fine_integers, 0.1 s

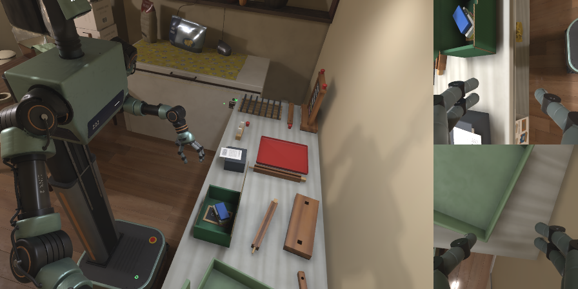R 537 -608 1004, 16 -17 -97, 27 -94 21, 80, tips 0 -49 146, 12 48 147, -12 48 147. L 379 212 956, 45 -29 -84, -86 9 -49, 77, tips 0 50 146, 12 -45 147, -12 -45 147. Base. Camera 613 -658 1831, -11 75 -65, 97 21 8
53654,-60801,100424,29089,4191,1933,8015,0,-4935,14568,1152,4800,14680,-1152,4780,14719,37903,21226,95551,-18508,21931,-8042,7737,0,4954,14606,1152,-4494,14674,-1151,-4494,14674,0,0,0

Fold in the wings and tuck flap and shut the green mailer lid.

55102,-56931,99863,28778,8497,1841,8049,0,-4958,14566,1151,4839,14672,-1151,4817,14718,41886,19192,98461,-16895,21687,-9566,7678,0,4699,14594,1151,-4675,14668,-1152,-4675,14668,-2,-2,0
